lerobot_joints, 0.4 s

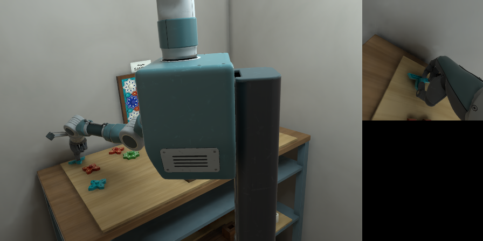R joints 41 28 3 47 -4 -62 40, 648 -522 31, 0 0 -100, 57 -82 0, 3, tips 18 33 106, 18 60 108, 6 43 69, -10 40 61, -21 39 55. Torso joints 828. Base. Camera -27 538 580, 15 -93 -33, -99 -13 -8
{"j1.pos": 41.4, "j2.pos": 27.6, "j3.pos": 2.9, "j4.pos": 46.8, "j5.pos": -4.4, "j6.pos": -62.2, "j7.pos": 39.9, "grip.pos": 4, "thumb_x.pos": 17.7, "thumb_y.pos": 33.1, "thumb_z.pos": 106.1, "index_x.pos": 18.1, "index_y.pos": 59.8, "index_z.pos": 107.5, "middle_x.pos": 6.4, "middle_y.pos": 43.3, "middle_z.pos": 69.5, "ring_x.pos": -9.7, "ring_y.pos": 40.0, "ring_z.pos": 61.3, "little_x.pos": -20.7, "little_y.pos": 39.2, "little_z.pos": 55.3, "t1.pos": 827.9, "forward.pos": 0.0, "left.pos": 0.0, "turn_left.pos": 0.0}

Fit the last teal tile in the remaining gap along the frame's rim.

{"j1.pos": 34.1, "j2.pos": 31.0, "j3.pos": 6.0, "j4.pos": 61.8, "j5.pos": 4.4, "j6.pos": -68.4, "j7.pos": 29.4, "grip.pos": 0, "thumb_x.pos": 17.7, "thumb_y.pos": 36.6, "thumb_z.pos": 104.2, "index_x.pos": 19.1, "index_y.pos": 54.8, "index_z.pos": 105.6, "middle_x.pos": 6.4, "middle_y.pos": 43.3, "middle_z.pos": 64.6, "ring_x.pos": -9.7, "ring_y.pos": 40.8, "ring_z.pos": 57.7, "little_x.pos": -21.1, "little_y.pos": 40.3, "little_z.pos": 52.3, "t1.pos": 827.9, "forward.pos": -0.1, "left.pos": -0.1, "turn_left.pos": 0.0}
